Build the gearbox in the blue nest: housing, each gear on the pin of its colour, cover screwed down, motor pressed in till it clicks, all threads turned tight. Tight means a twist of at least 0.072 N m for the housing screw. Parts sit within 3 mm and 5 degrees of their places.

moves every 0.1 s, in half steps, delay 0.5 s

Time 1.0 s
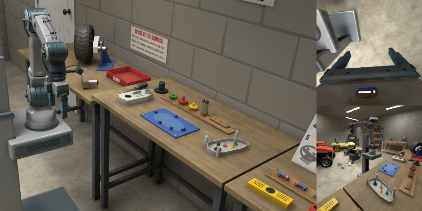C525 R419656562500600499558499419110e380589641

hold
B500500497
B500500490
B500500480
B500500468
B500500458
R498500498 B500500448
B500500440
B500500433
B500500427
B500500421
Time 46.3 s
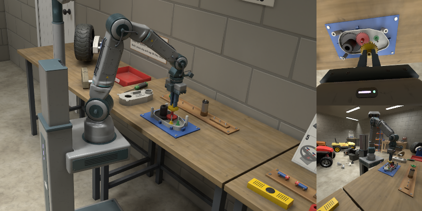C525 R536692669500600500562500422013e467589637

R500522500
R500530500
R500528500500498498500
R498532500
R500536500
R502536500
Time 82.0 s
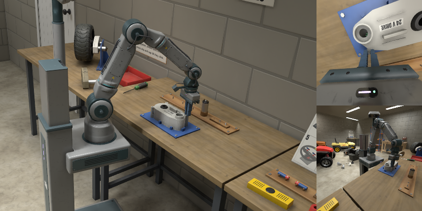C525 R555702666501600501451500587009e484595645

R500502498500378500500
R500502498500380500500e509502477
R500502500500380500500
R502500500502380500500
R500500500502378501500
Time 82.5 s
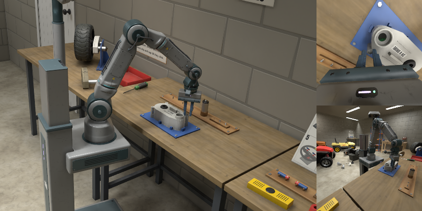C525 R555702666500600500400500504018e485595642

R500500500500378500500
R500500500500378500500
R500500500500380500500
R500500500502380500500e510506473
R500500500502380500500
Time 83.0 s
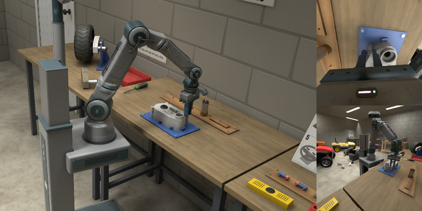C525 R555702666500600500447501415018e487596637

R500500498502378500500
R500500500500378500500
R500500500500378500500
R500500500500380500500e514510466
R500500500502380500500
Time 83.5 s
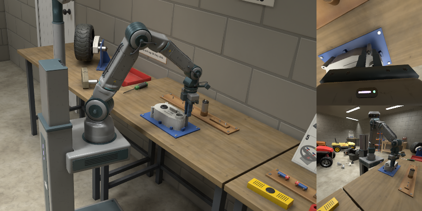C525 R555702666500600500547500412018e489597632

R500498500502380500500
R500500500502380500500
R500500500500380500500
R500500500500380500500
R500498500502378500500e521524452
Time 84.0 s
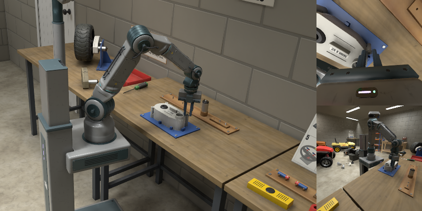C525 R555702666500600500600500496018e491598625

R500498500502378500500
R501500498502380500500
R500500500502380500500
R500500500502388500500
R500500500500426498500
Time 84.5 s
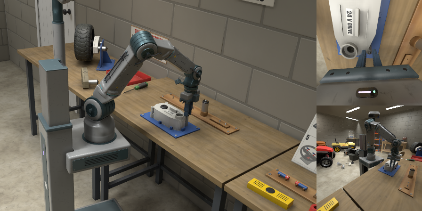C525 R555702666500600500553500585018e495602616

R500500500500468498500
hold
hold
hold
R500500502500548502482
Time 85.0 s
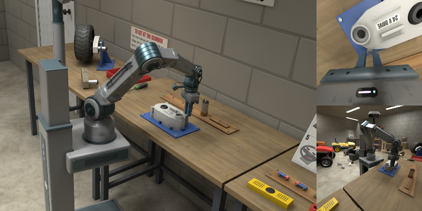C525 R555702666500600500457500590018e501610604

R500500500500594502500e483474533
R502500500498620500500
R500502500498622500500
R500502500498622500500
R500502502498620500500
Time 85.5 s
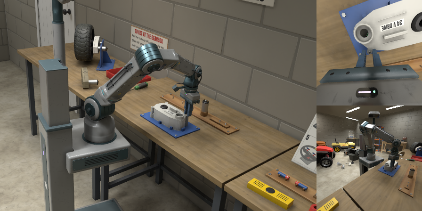C525 R555702666500600500453500588012e502611603

R500502502498620500500e481480542
R500502502498620500500
R500502500498622500500
R500502500498622500500
R500502502500620500500
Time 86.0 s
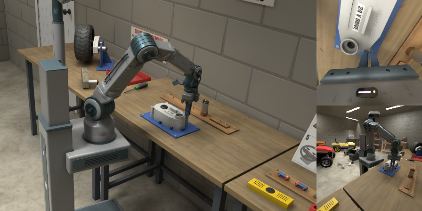C525 R555702666500600500550500586008e496603613

R502502501500620500500
R502502501498620500500e494494524
R502502501498620500500
R502502501500620500500
R502502501500622500500
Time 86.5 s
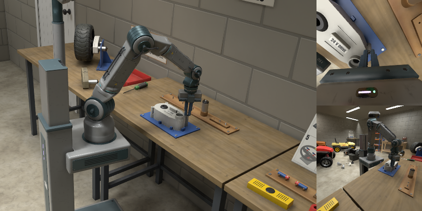C525 R555702666500600500600500500008e492599624

R502502501500622500500
R502504501498620500500
R502504500498620500500
R502504500498620500500
R502504500498620500500e495500514
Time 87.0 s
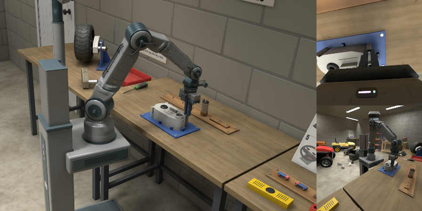C525 R554702666500600500550500413008e489597631

R502504500498620500500
R502504500498622500500
R502504500498622499500
R502504500498622500500
R502504500498620500500
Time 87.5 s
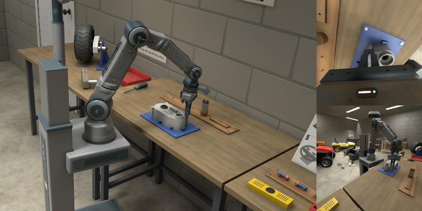C525 R554702666500600500450500413008e487596637

R501504498498620500500
R501504498498620500500e499500513
R501504498498620500500
R501504498498614500500
R500504498498574500500
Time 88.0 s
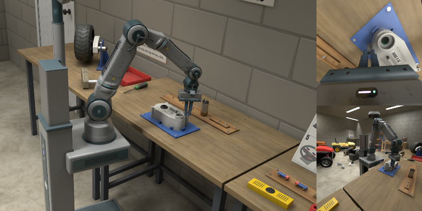C525 R555702666500600500400500500008e486596641

R500504500498532500500
hold
hold
R500504498500452500510
R500504498500404500500
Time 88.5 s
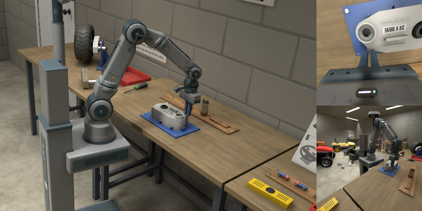C525 R555702666500600501447499585008e485595645

R500502500500378500500
R500502500500378500500
R500502500502378500500e507500478
R500502498502378500500
R500502498500378500500
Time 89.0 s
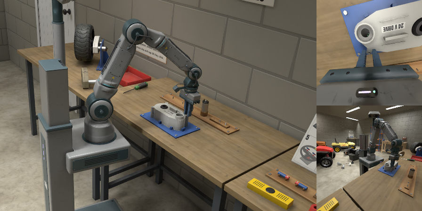C525 R555702666500600500436500577018e484595645

R500502498500380500500
R502502500500380500500
R501502498502380500500
R502500500502378500500e510504475
R500500500500378500500
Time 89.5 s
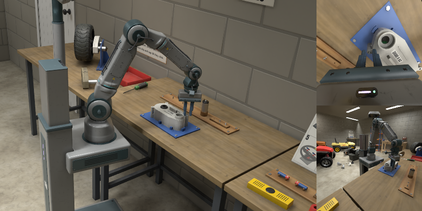C525 R555702666500600500401500483018e486595641

R502500500500378500500
R500500500500380500500
R500500500502380500500
R500500500502378500500
R500500500500378500500e511508470
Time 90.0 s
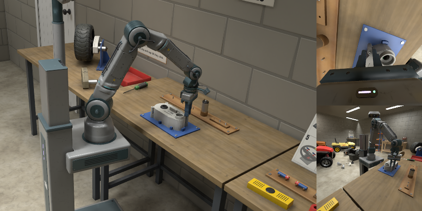C525 R555702666500600500466500406018e487596637

R500500500500380500500
R500500498500380500500
R500500500502380500500
R500500500502378500500
R500500500500378500500
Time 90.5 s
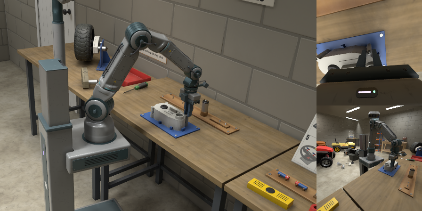C525 R555702666500600500564500424018e489597631

R500500500500380500500e517514461
R500498502502380500500
R500498500502380500500
R500500498500380500500
R500500500500380500500
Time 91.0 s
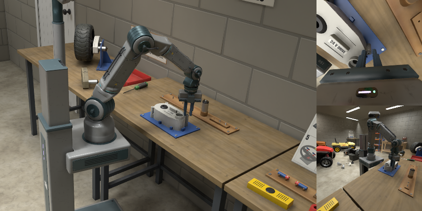C525 R555702666500600500598500517018e492599624

R500500500502380500500e525532449
R500500500502378500500
R500500500502386500500
R500500500500426500500
R500500500500470500500
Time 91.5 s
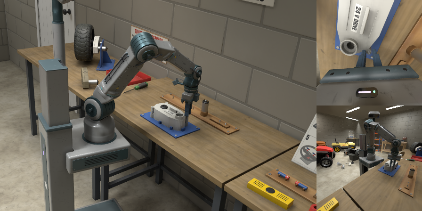C525 R555702666500600500535501594018e496603614

hold
hold
hold
R500500500500546500482
R500500500500592500500
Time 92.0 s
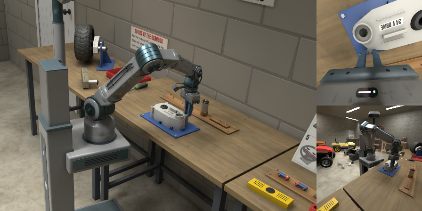C525 R555702666500600500452500588018e502611603

R500500500498620500500
R500500500498622500500
R500500500498622500500e478472545
R500500500498620500500
R500500500498620500500
R500500502498620500500
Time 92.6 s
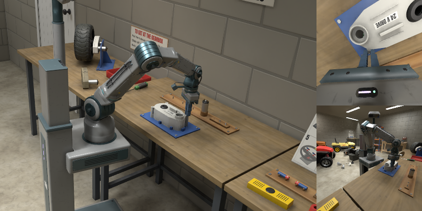C525 R555702666500600500479500598008e500608606

R500500502498620500500
R500502502498620500500
R500502500498622500500e487490530
R500502502500622500500
R502502501500620500500
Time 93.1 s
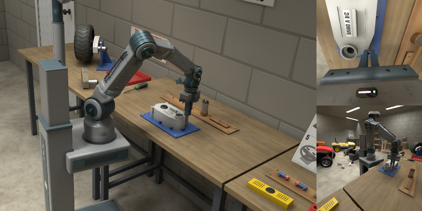C525 R555702666500600500574500567008e495601618

R502502501498620500500
R502502501498620500500
R502502501498620500500
R504502499500620500500e494496518
R504502499500622500500
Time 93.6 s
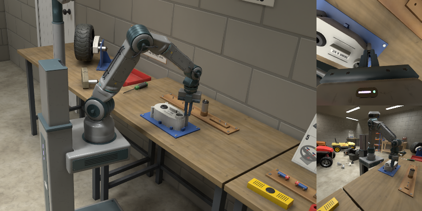C525 R555702666500600500595500469008e490598627

R504502499498622499500
R504502499498620499500
R504502499498620500500
R504502499498620500500
R503502497498622500500e497500513
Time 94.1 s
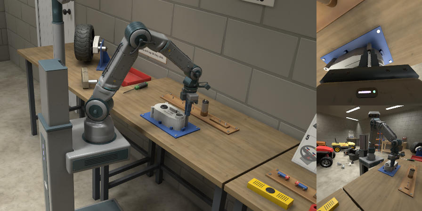C525 R554702666499600500521500402008e488596634

R503502497498622499500
R501502498498622499500
R501502498498620500500
R501502498498620500500
R501502498498620500500
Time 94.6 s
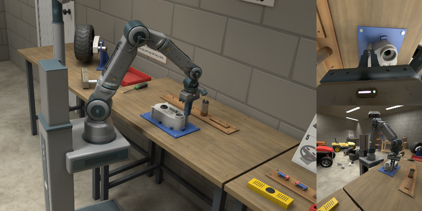C525 R554702666499600500426500433008e487596639

R501502498498620500500
R501502498498614500500e498500511
R500502498498574500500
R500502498498532500500
hold
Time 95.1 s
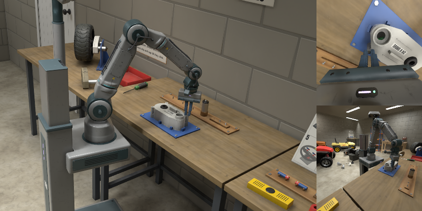C525 R555702666500600501405500531008e485595643

hold
R500502498500452500510
R500502498500406500500
R500502498500380500500
R500502500500378500500
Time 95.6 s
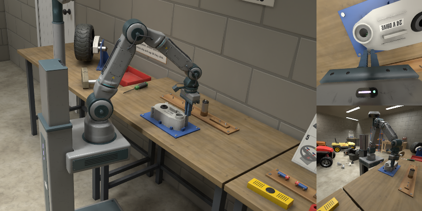C525 R555702666500600501452500588008e484595645

R500502500500378500500
R500502500502378500500
R500502498502378500500
R500502498502380500500e508502475
R501502498500380500500
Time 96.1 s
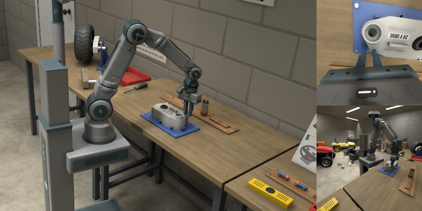C525 R555702666500600500416500554018e485595644

R502500500500378500500
R500500502500378500500
R500500500502378500500
R500500500502380500500
R500500500502380500500
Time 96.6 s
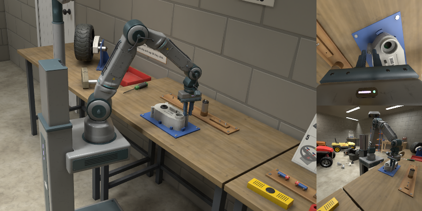C525 R555702666500600500412500453018e486595640

R500500500500380500500e510506473
R500500500500378500500
R500500500500378500500
R500500500502380500500
R500500500502380500500
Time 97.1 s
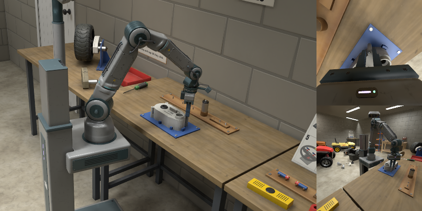C525 R555702666500600500496500400018e488596635

R501500498502380500500
R500500500500378500500e514510466
R500498500500378500500
R500500500502380500500
R500500500502380500500
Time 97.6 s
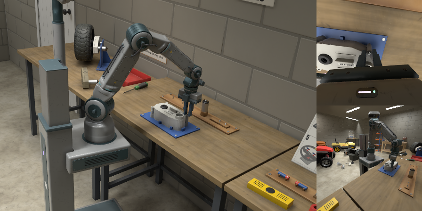C525 R555702666500600500585500447018e490597629

R500500500502380500500
R500498500500378498500e520524454
R502500500501380498500
R500500498502380500500
R500500500500380500500
